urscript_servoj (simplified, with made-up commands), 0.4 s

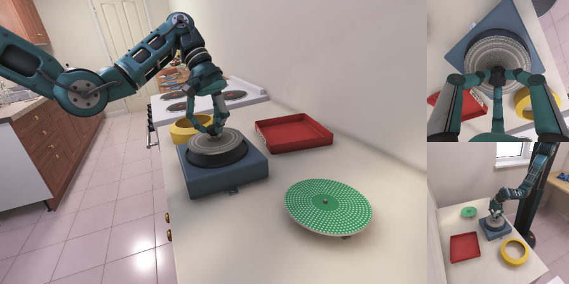R joints 22 35 80 -42 -108 -108, 497 -245 1034, 0 1 -100, 35 94 1, 29, tips 0 -24 152, 20 11 152, -19 11 152. Torso joints 813. Base. Camera 39 -554 1263, 74 51 -45, 50 -85 -15
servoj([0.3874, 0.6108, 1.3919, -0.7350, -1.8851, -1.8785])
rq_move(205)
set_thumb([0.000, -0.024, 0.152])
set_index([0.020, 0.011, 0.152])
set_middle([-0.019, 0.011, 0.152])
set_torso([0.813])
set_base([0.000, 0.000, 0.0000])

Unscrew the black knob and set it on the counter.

servoj([0.4465, 0.4627, 1.6640, -0.3782, -1.5296, -2.6375])
rq_move(230)
set_thumb([0.000, -0.009, 0.145])
set_index([0.000, 0.000, 0.141])
set_middle([-0.001, 0.000, 0.141])
